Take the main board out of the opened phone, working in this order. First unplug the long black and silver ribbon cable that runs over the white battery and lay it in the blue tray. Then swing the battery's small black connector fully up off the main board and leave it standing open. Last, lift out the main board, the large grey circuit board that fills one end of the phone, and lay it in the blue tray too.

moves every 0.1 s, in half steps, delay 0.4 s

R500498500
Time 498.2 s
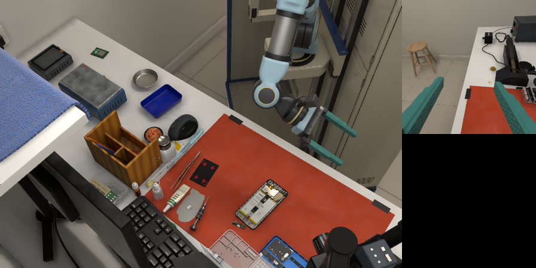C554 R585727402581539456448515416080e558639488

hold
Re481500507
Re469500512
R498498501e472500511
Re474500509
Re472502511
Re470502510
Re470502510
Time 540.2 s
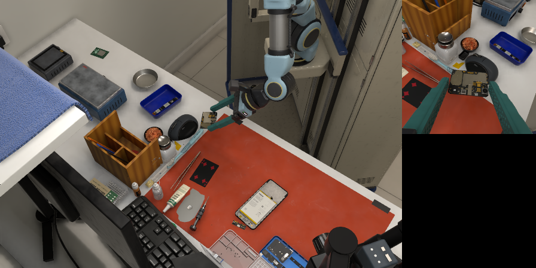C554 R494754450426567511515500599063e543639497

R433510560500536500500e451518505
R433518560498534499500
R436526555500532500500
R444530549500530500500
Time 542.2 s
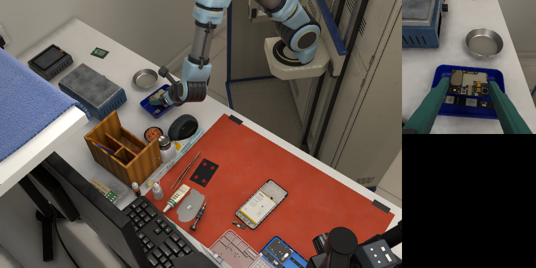C554 R451773489450569552572500570063e512653498

R502508501e489506503
hold
R500502500
hold
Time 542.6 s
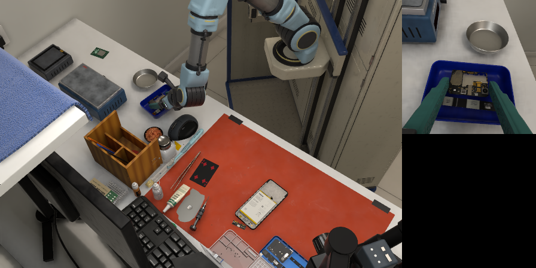C554 R450779490450569552571500570063e508657497

hold
R500500500498500499510
R500500500498500499509
hold
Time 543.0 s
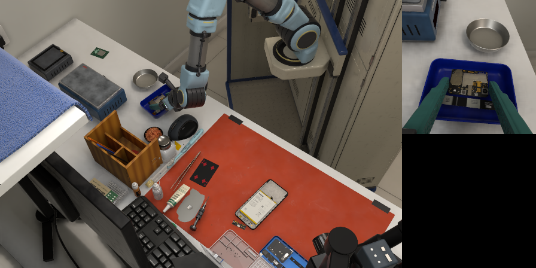C554 R450780490449569552572500570063e506658497

hold
R502496501
R502480501
R503458497502500501508
R511436491
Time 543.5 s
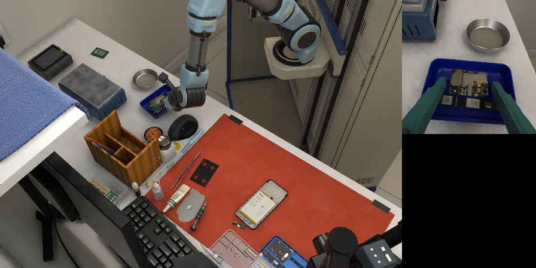C554 R450780490450570551572501570072e506658497

R518420482502500501500
R523416477503500503500
R526420474503500503500
R523438479
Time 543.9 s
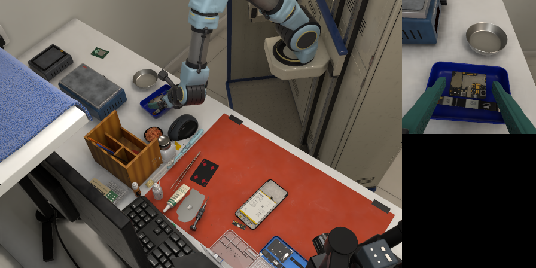C554 R451776490450569551572500570079e509656498

R515460485502500501500
R506480493
hold
hold
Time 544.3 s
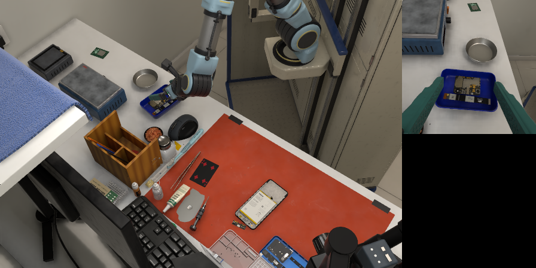C554 R456758485448568552571500570080e521647501

hold
hold
hold
hold
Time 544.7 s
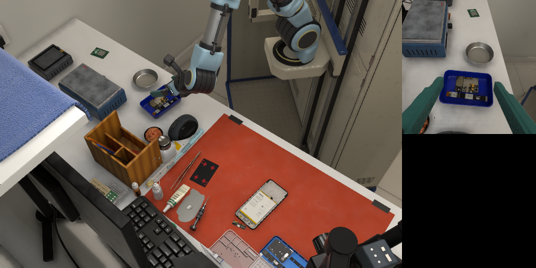C554 R458753483448567553571500570080e525645501

hold
hold
hold
hold
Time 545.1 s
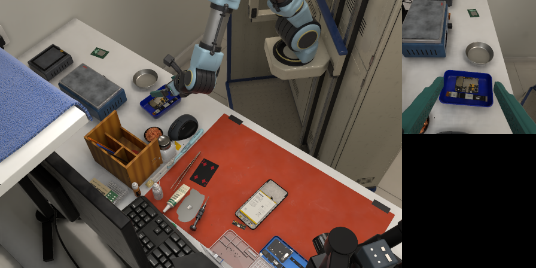C554 R458753483448567553571500570080e525645501

hold
hold
hold
hold
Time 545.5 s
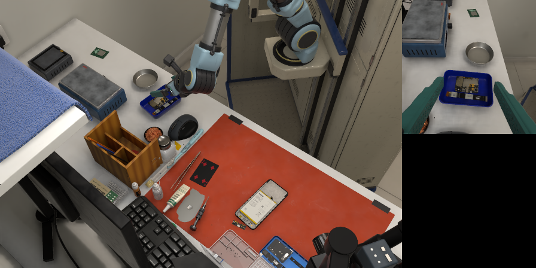C554 R458753483448567553571500570080e525645501

done
